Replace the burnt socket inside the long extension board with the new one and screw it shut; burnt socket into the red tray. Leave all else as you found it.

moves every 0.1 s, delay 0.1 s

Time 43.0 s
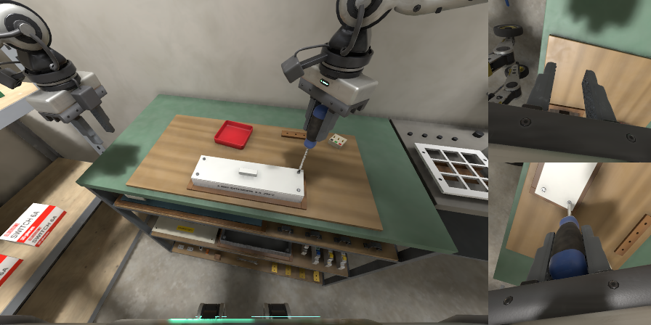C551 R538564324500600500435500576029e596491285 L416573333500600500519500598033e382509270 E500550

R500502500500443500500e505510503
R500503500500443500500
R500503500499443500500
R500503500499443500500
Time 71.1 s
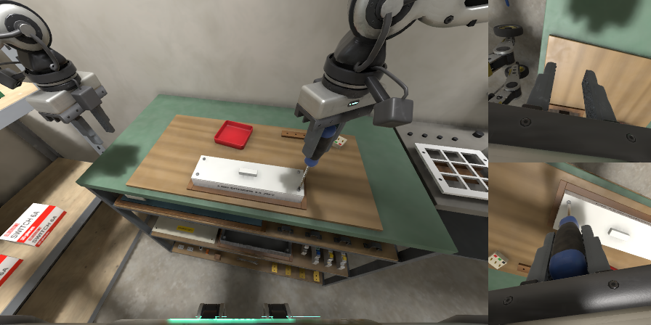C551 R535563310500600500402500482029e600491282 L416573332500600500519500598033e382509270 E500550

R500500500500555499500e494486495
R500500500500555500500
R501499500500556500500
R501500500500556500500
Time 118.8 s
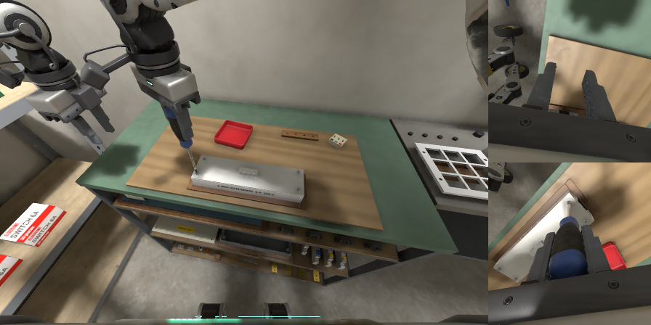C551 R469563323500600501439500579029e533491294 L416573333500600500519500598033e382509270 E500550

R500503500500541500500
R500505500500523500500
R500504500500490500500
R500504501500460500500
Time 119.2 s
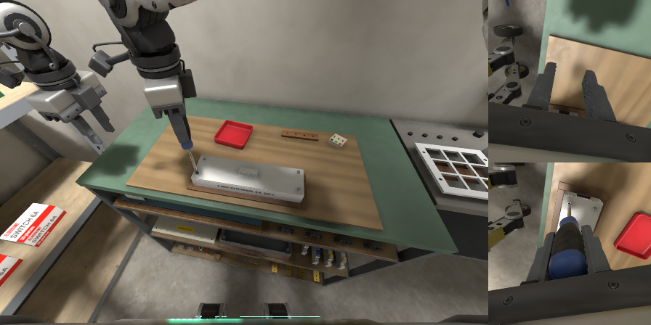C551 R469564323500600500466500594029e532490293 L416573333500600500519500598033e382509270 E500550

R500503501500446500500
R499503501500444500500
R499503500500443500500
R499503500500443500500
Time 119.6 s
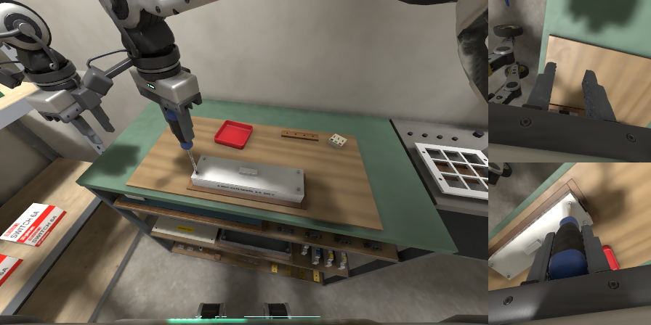C551 R468564323501600500409500541029e534495297 L416573333500600500519500598033e382509270 E500550

R500503500500443500500
R500503500499443501500
R500503500499443500500
R500503499500443500500
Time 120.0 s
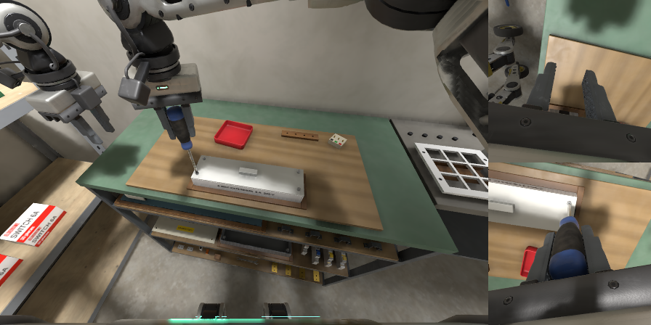C551 R468564323501600500408501460029e536499300 L416573333500600500519500598033e382509270 E500550

R500503499500443500500
R501503500499443500500e503509505
R501503500499443500500
R501503500499443500500
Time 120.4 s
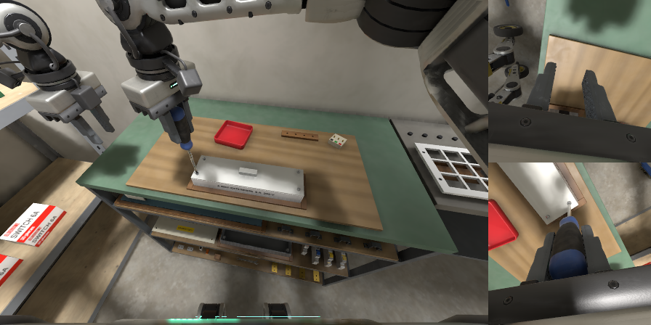C551 R468564322500600501467501405029e537503302 L416573333500600500519500598033e382509270 E500550

R500503500499443500500
R500503500499443500500
R500503500499442500500
R501503500499443500500
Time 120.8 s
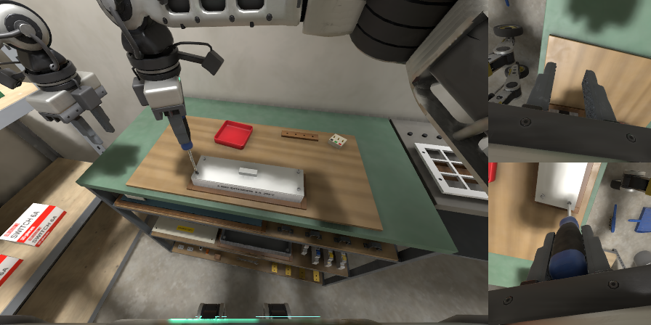C551 R468564322500600501548500412029e538507303 L416573333500600500519500598033e382509270 E500550

R501503501499443500500
R501503501499443500500
R500503501499443500500e501504501
R500503500500443500500
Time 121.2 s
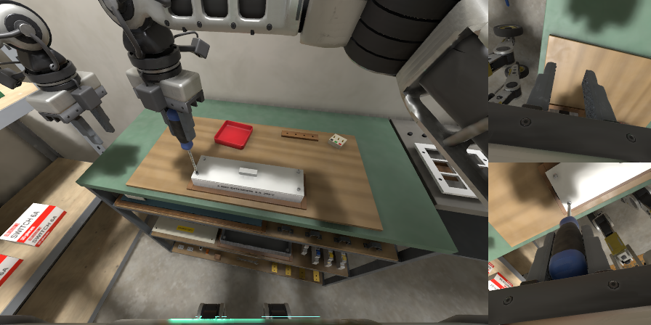C551 R469564323500600500597500477029e538509304 L416573333500600500519500598033e382509270 E500550

R500503500500443500500
R500503501500447500500
R500503501499466500500
hold
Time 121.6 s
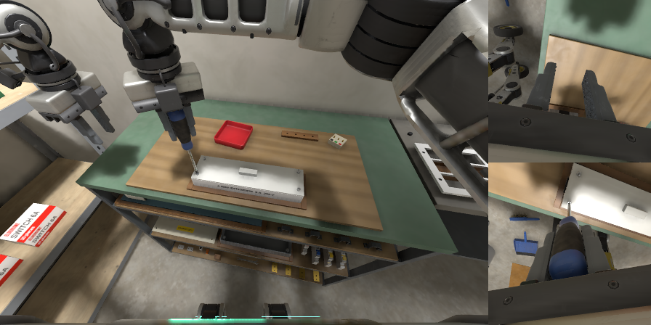C551 R469564323500600500590500544029e538511305 L416573333500600500519500598033e382509270 E500550

R500503500500497500500
hold
R500502500500498500500
R500500501499491500500
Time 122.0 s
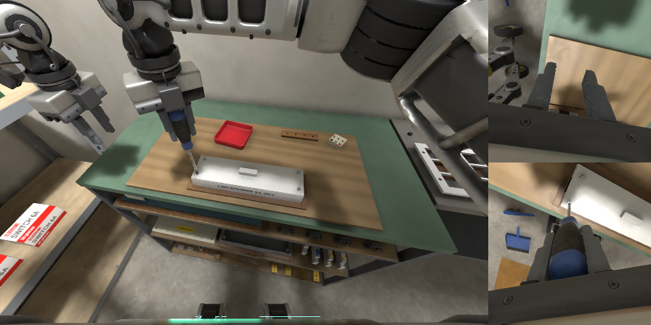C551 R469564323501600501589499547029e538511305 L416573333500600500519500598033e382509270 E500550

R501497500500489500500
R501496499500512500500
R500496499500539500500
R499498500500553500500
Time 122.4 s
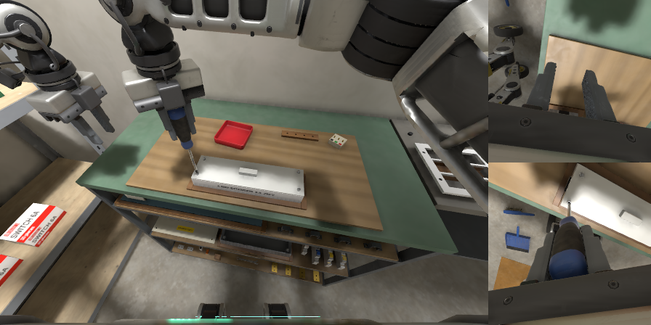C551 R469563322501600500596499529029e538510304 L416573333500600500519500598033e382509270 E500550

R500500500500556500500
R500500500500556500500
R500499500501555501500
R499499500501556500500
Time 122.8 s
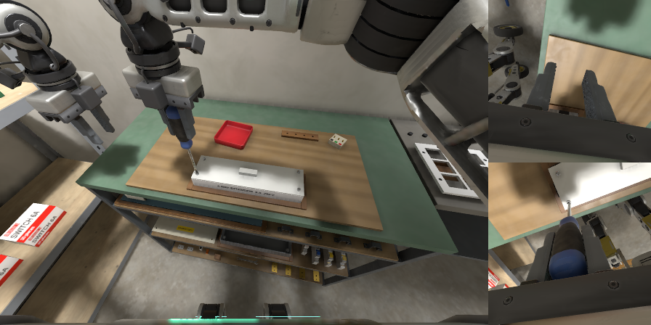C551 R469562322500600500586500450029e538508304 L416573333500600500519500598033e382509270 E500550

R500500500500556500500
R499500500500556500500e498490496
R499500500500556500500
R499500500500556500500
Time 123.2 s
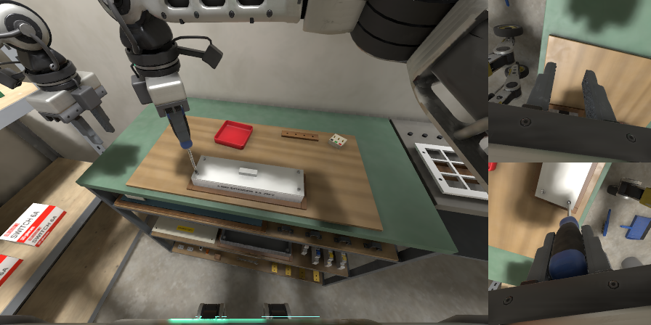C551 R468563322500600500520500402029e537505302 L416573333500600500519500598033e382509270 E500550

R499500500501555500500
R500500501501555500500
R500499500500556500500
R500500500500556500500
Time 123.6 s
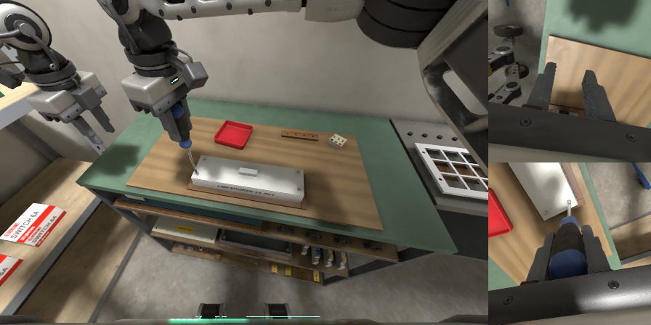C551 R468563323500600500442500419029e537501301 L416573333500600500519500598033e382509270 E500550

R500500501500556500500
R500500501500556500500e497488493
R500499501501556500500
R500499500501555500500
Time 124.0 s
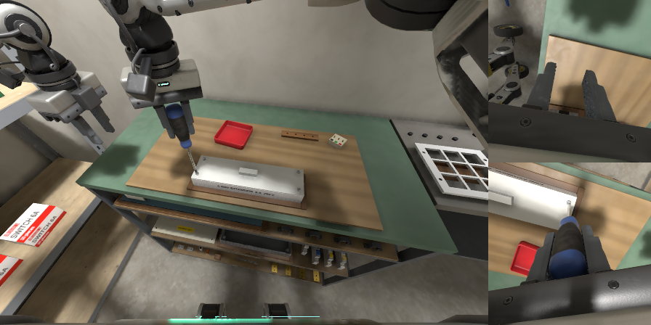C551 R468562323500600500401500489029e535497298 L416573333500600500519500598033e382509270 E500550

R501500500500555500500
R501500500500556500500
R501500500500556500500
R501499500500556500500
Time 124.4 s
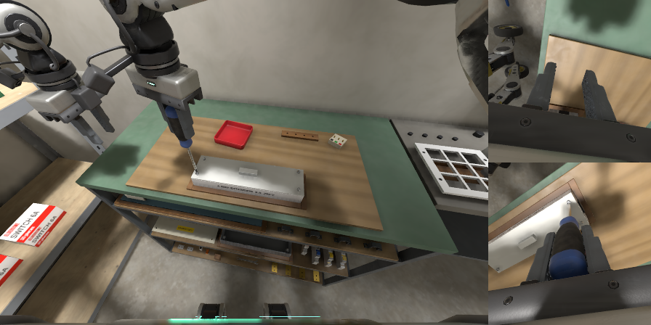C551 R468563323500600500424500565029e534493296 L416573333500600500519500598033e382509270 E500550

R500500500500553500500
R500503500500541500500
R500505500500522500500
R500504500500490500500
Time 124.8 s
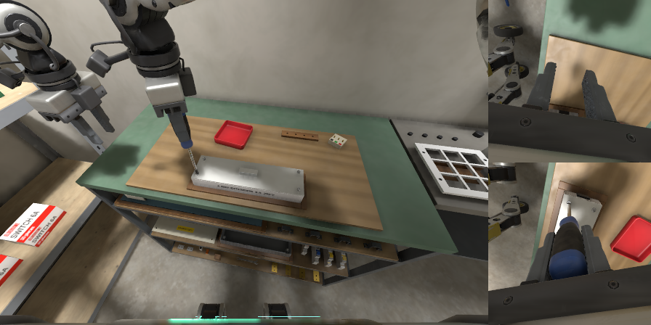C551 R469563323500600500473500596029e532490293 L416573333500600500519500598033e382509270 E500550

R500504500500460500500
R500503500500446500500
R500503500500444500500
R499503500500443500500
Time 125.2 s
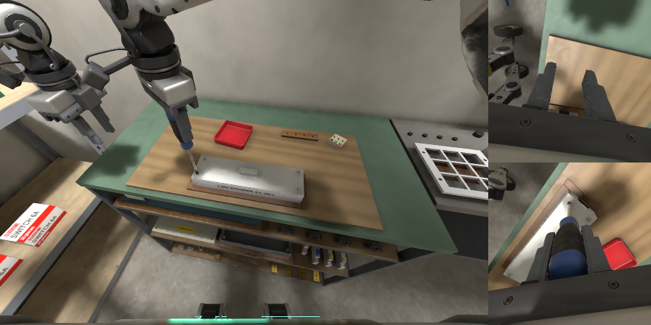C551 R468564323500600500419500559029e534494297 L416573333500600500519500598033e382509270 E500550

R499503500500443500500e504510507
R500503500499443500500
R500503500499443500500
R500503500499443500500
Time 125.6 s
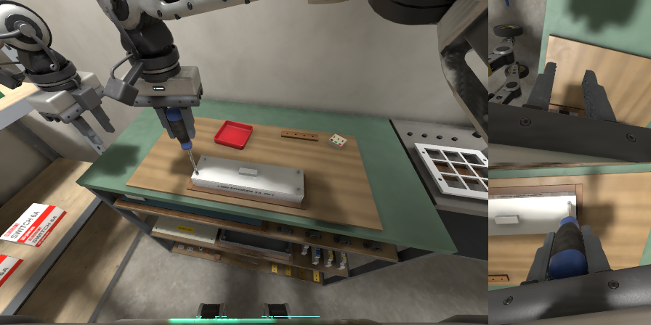C551 R468564323501600500402501480029e535498299 L416574333500600500519500598033e382509270 E500550

R500503499499443501500
R501503499499443501500
R500503499500443500500
R500503500499443500500
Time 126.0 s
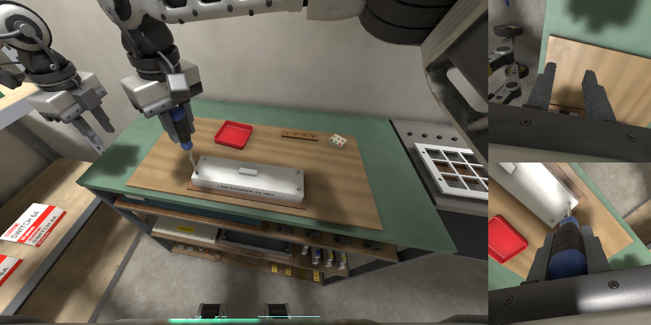C551 R468564322500600501449501414029e537502302 L416574333500600500519500598033e382509270 E500550

R500503500499443500500e502508503
R501503500499443500500
R501503500500443500500
R501503500499443500500
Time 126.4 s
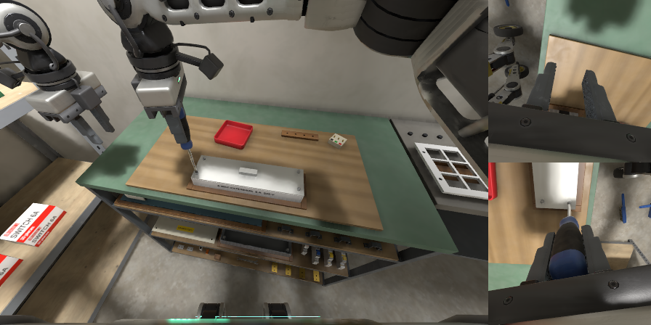C551 R468563322500600501529501404029e538505303 L416573333500600500519500598033e382509270 E500550

R501503501499443500500
R500503501500443500500
R500503501500443500500
R500503501500443500500
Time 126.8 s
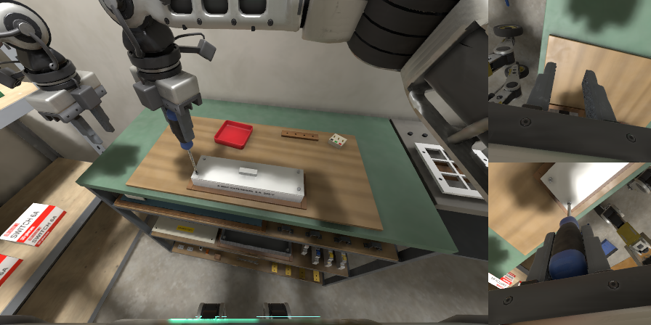C551 R469563323500600500590500457029e538509304 L416573333500600500519500598033e382509270 E500550

R500502501499443500500
R500502501500443500500
R500503501500447500500
R500502500500466500500
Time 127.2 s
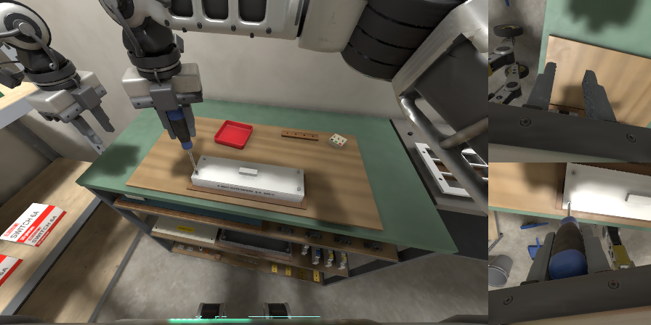C551 R469563323500600500593500536029e538512305 L416573333500600500519500598033e382509270 E500550

hold
R500503501500497500500
hold
hold
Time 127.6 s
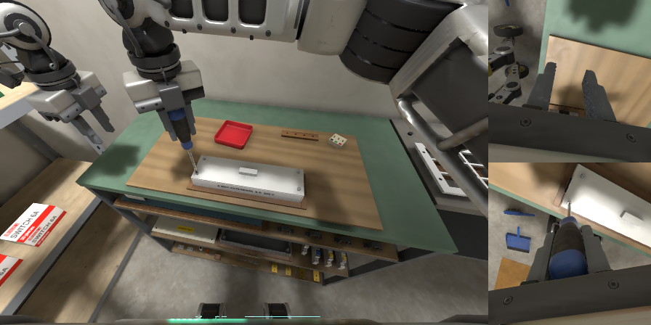C551 R469563323500600500589500546029e538512305 L416573333500600500519500598033e382509270 E500550

R500501500
R500499500
R500496501
R500493501
R500490500
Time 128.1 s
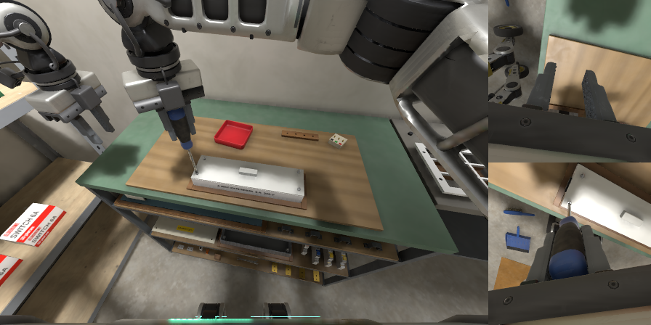C551 R469562323500600500589500546029e538511305 L416573333500600500519500598033e382509270 E500550

R500488501
R502485507500503500500
R504484515500506500500
R505489525500509500500
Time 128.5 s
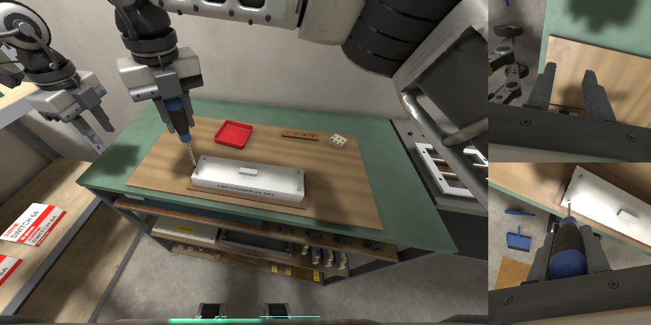C551 R469557325500600500590500544029e538509304 L416573333500600500519500598033e382509270 E500550

R506496530500510500500
R505500525500508500500
R503500515500509500500
R501499507500525500500
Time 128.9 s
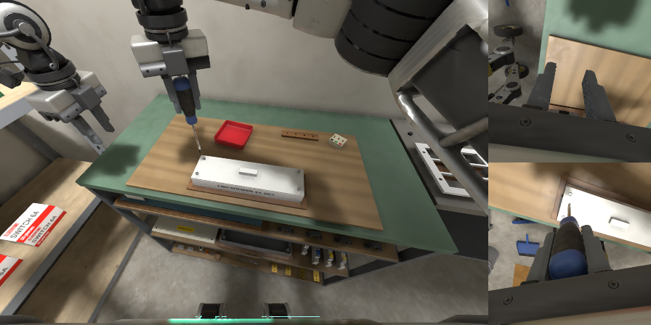C551 R471555336500600500595500531029e535510303 L416573333500600500519500598033e382509270 E500550

R500500502501542500500
R500500500501551500500e501492498
R500500500500553500500
R500499500500553500500
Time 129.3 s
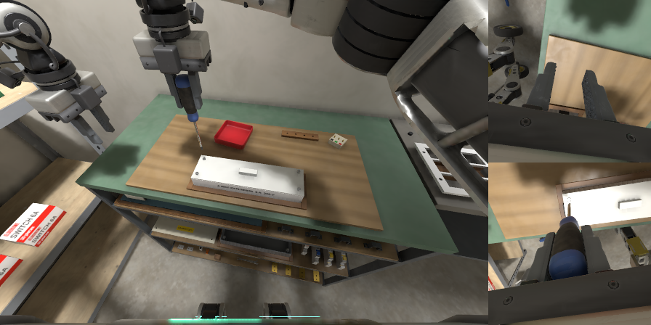C551 R472555337500600500595500470029e535507303 L416573333500600500519500598033e382509270 E500550

R500500500500553500500
R500500500500553500500
R500500500500553500500
R500499500501553500500
